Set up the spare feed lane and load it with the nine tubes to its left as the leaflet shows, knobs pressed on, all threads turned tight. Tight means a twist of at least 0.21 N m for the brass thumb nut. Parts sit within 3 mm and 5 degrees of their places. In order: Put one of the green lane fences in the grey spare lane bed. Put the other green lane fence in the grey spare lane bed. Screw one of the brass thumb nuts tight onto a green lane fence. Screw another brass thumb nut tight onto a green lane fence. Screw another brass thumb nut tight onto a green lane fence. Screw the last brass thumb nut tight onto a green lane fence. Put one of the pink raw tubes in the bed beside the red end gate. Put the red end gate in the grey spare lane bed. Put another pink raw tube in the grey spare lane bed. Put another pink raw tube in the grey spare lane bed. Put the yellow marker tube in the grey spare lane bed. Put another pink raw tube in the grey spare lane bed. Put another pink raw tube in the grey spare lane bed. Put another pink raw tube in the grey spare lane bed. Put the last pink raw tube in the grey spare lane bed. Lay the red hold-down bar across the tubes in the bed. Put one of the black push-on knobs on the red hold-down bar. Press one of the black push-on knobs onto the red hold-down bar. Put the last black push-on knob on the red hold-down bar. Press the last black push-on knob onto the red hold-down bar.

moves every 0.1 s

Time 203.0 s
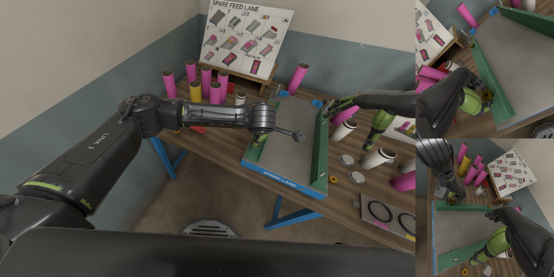C555 R592579313500600500462500593096t515488623i521606624m504606625r487607622l472604602e634558230 L548621332496600492454491412014t515473624i515434625m506455562r490457556l478458550e460569315 E503555

L499504499
L499504499
L498504499
L498504498
L498504498
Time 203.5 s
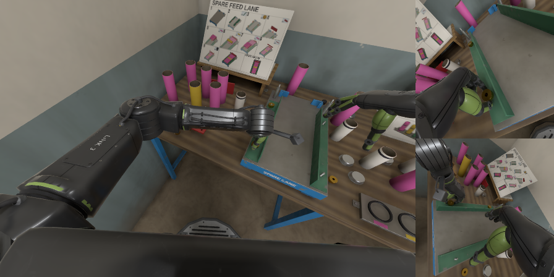C555 R592579313500600500462500593096t515488623i521606624m504606625r487607622l472604602e634558230 L548624332496600492454491412014t515473624i515434625m506455562r490457556l478458550e460571315 E503555

L499504498
hold
hold
hold
Lt500493499i501507499
L497499497t500498500i500502500
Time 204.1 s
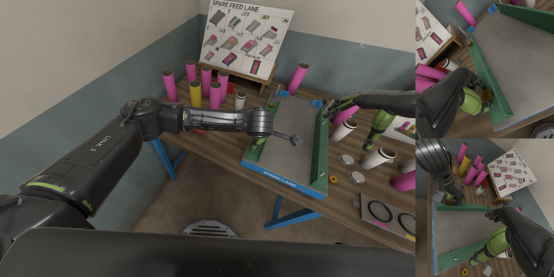C555 R592579313500600500462500593096t515488623i521606624m504606625r487607622l472604602e634558230 L548625332496600492454491412014t514473624i515434626m506455562r490457556l478458550e460571315 E503555

L492499495t500501500i500498500
L488499492t500504500i500498500
L500499486t500504500
L515499484t500502500e519497497
L521500498i501508499e524496496
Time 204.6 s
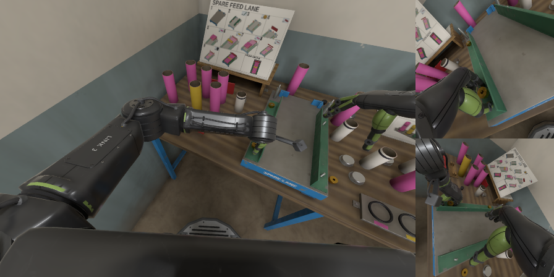C555 R592579313500600500462500593096t515488623i521606624m504606625r487607622l472604602e635558229 L550625328496600492454491412021t514476624i514426626m506455562r490457556l478458550e462571314 E503555

L516501515i502510498
L493500523i501503499m500501503r500501502l500501501
L472499518i500499500m500501507r500502506l501502505
L467498502
L478497485t494493499
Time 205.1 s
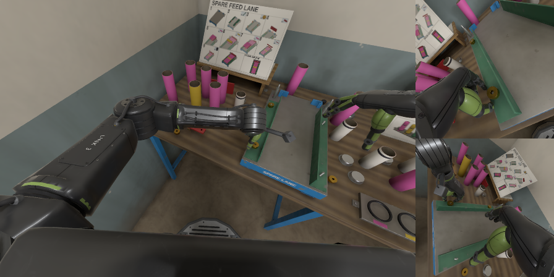C554 R592579314500600500462500593096t515488623i521606624m504606625r487607622l472604602e634558230 L544625335496600492454491411020t516479625i515431625m506457568r490459561l478460555e456571316 E503555

L505498475m500500502r500500502l500500502
L527499479t500499500m500500502r500500502l500501502e529499495
L532500495m500500502r500500502l501501502
L520501513i502509499m500500502r500500502l501500502
L492500523m500500502
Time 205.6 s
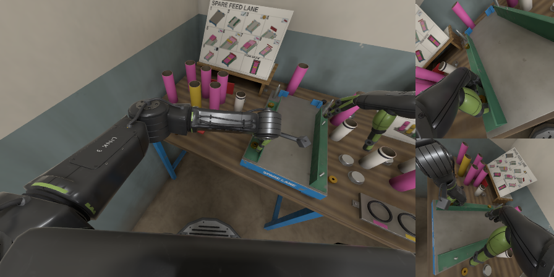C554 R592579313499600500462500593096t515488623i521606624m504606625r487607622l472604602e633559230 L552626333496600492454491412018t515477625i515430625m506457572r490459564l479461558e464571314 E503555

L471499519i500501500m500500502r500500502l500500501
L466498502m500500502l500500501
L477497485t493493499r500501501
L506498475e509499499
L527499479t500499500
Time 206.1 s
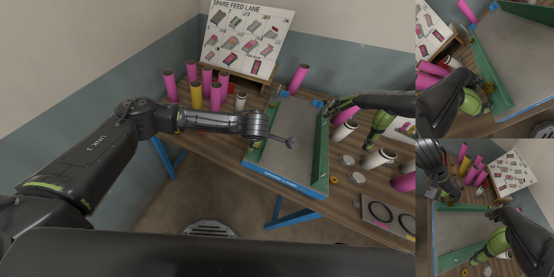C555 R592579313500600499462501592096t515488623i521606624m504606625r487607622l472604602e635558229 L545625330496600492455491411019t514476624i514428626m506457574r490460566l479461559e458571315 E503555

L532499495
L520501513i502509499
L492500524
L470499519i500501500
L466498502
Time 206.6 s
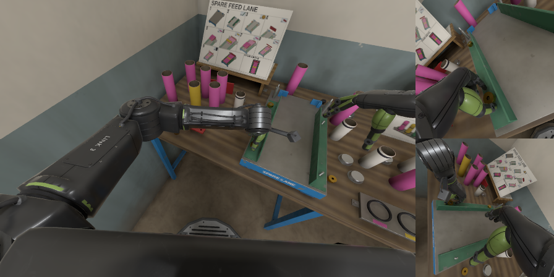C554 R592579314500600500462500593096t515488623i521606624m504606625r487607622l472604602e634558230 L545626336496600492454491411022t519481625i515431625m506457574r490460566l479461559e459571315 E503555

L477498485t492493499i500499500e483499503
L506498474t498497499e509498499
L527498479
L532499496t501500500i501503500
L520501513i502510499
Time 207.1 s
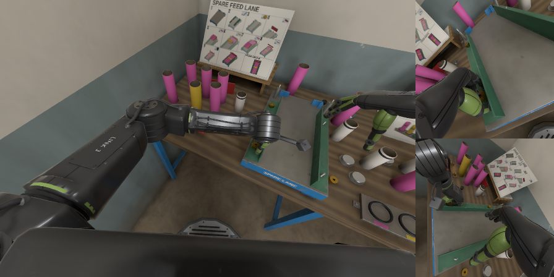C555 R593579313500600500462500593096t515488623i521606624m504606625r487607622l472604602e634559229 L552626328496600492454491412018t515476624i515427626m506457574r490460566l479461559e464571313 E503555

L492500523i500504499
L471499519i500501500
L466498502
L477498485t492493499i500499500e482499503
L506498475
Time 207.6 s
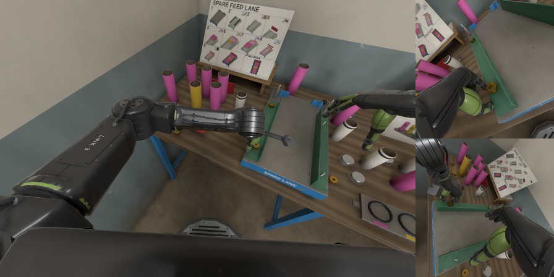C555 R592579313500600499462501592096t515488623i521606624m504606625r487607622l472604602e635558230 L544626331497600492454491411018t515476624i515430625m506457574r490460566l479461559e456572315 E503555

L527498479t500499500
L532500495t501500500
L520501513i502509500
L492500524
L470499519i500501500
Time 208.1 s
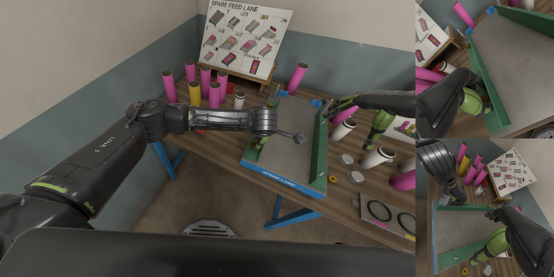C554 R592579313499600500462500593096t515488623i521606624m504606625r487607622l472604602e633558230 L551626334496600491454491412019t519478625i515430626m506457574r490460566l479461559e462572314 E503555

L466498502e472497506
L477497485t491493499
L506498474t497497499
L527499479t500499500
L532500496t501500500
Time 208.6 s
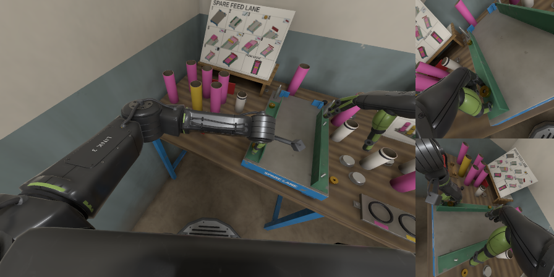C555 R593579313500600499462500593096t515488623i521606624m504606625r487607622l472604602e635559229 L550626328496600492454491411020t514476624i514425626m506457574r490460566l479461559e461572314 E503555

L520501513i502509499
L492500523
L470499519i500501500e474496507
L466498502
L477497485t492493499
